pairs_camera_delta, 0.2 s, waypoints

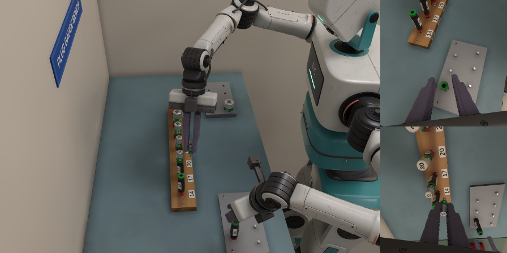R 1 60 1200, -5 93 35, 98 11 -16, 13. L 123 230 1086, -24 38 89, 87 -32 37, 34. Base. Camera 991, 0 -76 -65

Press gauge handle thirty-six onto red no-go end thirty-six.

R: position x=-18 y=+28 z=-21 rotation rx=-0.5 ry=+4.1 rz=+4.1 grip=-13 | L: position x=+0 y=+0 z=+0
